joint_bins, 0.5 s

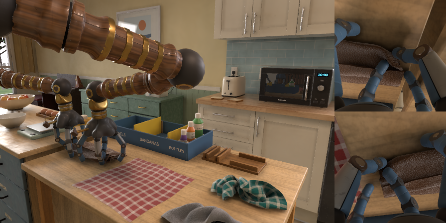R joints 25 75 -110 115 64 -76 57, 508 33 23, 6 5 -100, 78 62 8, 0, tips 0 -23 182, 85 0 179, 0 -7 165, -69 0 179. L joints 68 71 -114 127 58 -79 27, 504 250 20, 7 -5 -100, -79 60 -9, 18, tips 0 19 179, 85 0 179, 0 -19 178, -61 -2 179. Torso joints 413. Base. Camera -69 -758 437, 77 60 -23, 62 -79 0

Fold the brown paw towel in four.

128 128 128 128 128 128 128 0 128 128 128 128 128 128 128 128 128 128 128 128 128 128 128 128 128 128 128 0 128 119 124 128 128 128 128 140 120 132 128 129 128 128 128 128
